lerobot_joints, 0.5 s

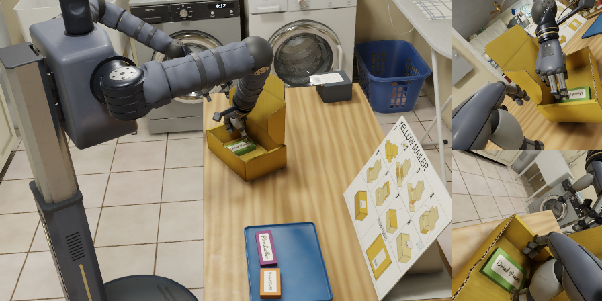R joints 95 8 -139 87 -54 4 133, 509 41 69, 21 0 -98, -1 100 0, 65, tips 15 7 124, 24 86 125, 7 87 126, -10 40 65, -21 39 59. L joints 83 62 -115 101 -24 13 96, 525 190 144, 19 -31 -93, -51 78 -36, 73, tips 15 -3 124, 24 -90 126, 6 -91 125, -10 -40 66, -21 -39 60. Torso joints 755. Base. Camera -311 -1394 1084, 40 74 -55, 86 -51 -7
{"right_j1.pos": 95.1, "right_j2.pos": 8.4, "right_j3.pos": -138.9, "right_j4.pos": 87.1, "right_j5.pos": -54.2, "right_j6.pos": 4.4, "right_j7.pos": 133.0, "right_grip.pos": 67, "right_thumb_x.pos": 15.3, "right_thumb_y.pos": 6.7, "right_thumb_z.pos": 124.3, "right_index_x.pos": 23.5, "right_index_y.pos": 86.2, "right_index_z.pos": 125.2, "right_middle_x.pos": 6.5, "right_middle_y.pos": 86.6, "right_middle_z.pos": 125.5, "right_ring_x.pos": -9.7, "right_ring_y.pos": 40.4, "right_ring_z.pos": 65.5, "right_little_x.pos": -21.0, "right_little_y.pos": 39.4, "right_little_z.pos": 59.2, "left_j1.pos": 82.8, "left_j2.pos": 61.8, "left_j3.pos": -114.9, "left_j4.pos": 101.2, "left_j5.pos": -23.7, "left_j6.pos": 12.6, "left_j7.pos": 96.2, "left_grip.pos": 76, "left_thumb_x.pos": 15.0, "left_thumb_y.pos": -2.8, "left_thumb_z.pos": 124.5, "left_index_x.pos": 24.1, "left_index_y.pos": -90.4, "left_index_z.pos": 125.9, "left_middle_x.pos": 5.9, "left_middle_y.pos": -90.7, "left_middle_z.pos": 125.3, "left_ring_x.pos": -10.1, "left_ring_y.pos": -40.2, "left_ring_z.pos": 65.9, "left_little_x.pos": -21.5, "left_little_y.pos": -38.9, "left_little_z.pos": 59.7, "t1.pos": 754.5, "forward.pos": 0.0, "left.pos": 0.0, "turn_left.pos": 0.0}

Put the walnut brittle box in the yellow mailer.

{"right_j1.pos": 98.7, "right_j2.pos": 8.8, "right_j3.pos": -138.9, "right_j4.pos": 89.7, "right_j5.pos": -52.8, "right_j6.pos": 5.1, "right_j7.pos": 133.7, "right_grip.pos": 74, "right_thumb_x.pos": 15.3, "right_thumb_y.pos": 3.7, "right_thumb_z.pos": 124.3, "right_index_x.pos": 23.5, "right_index_y.pos": 90.3, "right_index_z.pos": 125.2, "right_middle_x.pos": 6.5, "right_middle_y.pos": 90.6, "right_middle_z.pos": 125.5, "right_ring_x.pos": -9.7, "right_ring_y.pos": 40.4, "right_ring_z.pos": 65.7, "right_little_x.pos": -20.9, "right_little_y.pos": 39.9, "right_little_z.pos": 58.5, "left_j1.pos": 82.9, "left_j2.pos": 61.9, "left_j3.pos": -115.0, "left_j4.pos": 101.4, "left_j5.pos": -23.7, "left_j6.pos": 12.5, "left_j7.pos": 96.2, "left_grip.pos": 76, "left_thumb_x.pos": 15.0, "left_thumb_y.pos": -2.9, "left_thumb_z.pos": 124.5, "left_index_x.pos": 24.0, "left_index_y.pos": -91.3, "left_index_z.pos": 125.5, "left_middle_x.pos": 5.9, "left_middle_y.pos": -90.5, "left_middle_z.pos": 125.3, "left_ring_x.pos": -10.1, "left_ring_y.pos": -40.1, "left_ring_z.pos": 65.4, "left_little_x.pos": -20.8, "left_little_y.pos": -38.9, "left_little_z.pos": 59.0, "t1.pos": 754.5, "forward.pos": 0.0, "left.pos": 0.0, "turn_left.pos": 0.0}
